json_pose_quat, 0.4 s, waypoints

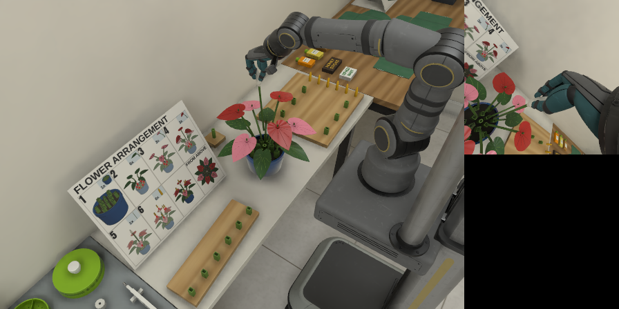R 454 39 361, 6 -14 -99, 100 -7 6, 6, tips 13 31 105, 17 50 106, 2 49 106. Base. Camera -40 738 980, 45 -51 -74, -79 -60 -7
{"arm": {"position": [0.454, 0.039, 0.361], "rotation": [0.069, 0.730, 0.679, -0.026], "gripper": 0.006, "thumb": [0.013, 0.031, 0.105], "index": [0.017, 0.050, 0.106], "middle": [0.002, 0.049, 0.106]}, "base": [0.000, 0.000, 0.000]}

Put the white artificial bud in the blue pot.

{"arm": {"position": [0.435, 0.042, 0.333], "rotation": [0.068, 0.730, 0.679, -0.027], "gripper": 0.000, "thumb": [0.013, 0.041, 0.101], "index": [0.017, 0.044, 0.104], "middle": [0.003, 0.044, 0.104]}}
